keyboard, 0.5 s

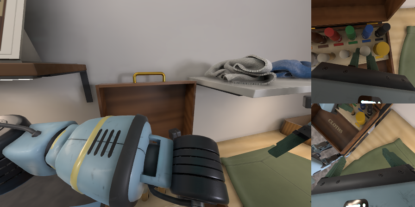R 302 217 160, -43 89 15, 34 1 94, 110. L 68 317 212, 5 87 50, 100 -1 -9, 21. Base. Head -9 20. Camera 396, 0 34 94, 100 0 0

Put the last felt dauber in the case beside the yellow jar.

L> f13 x4
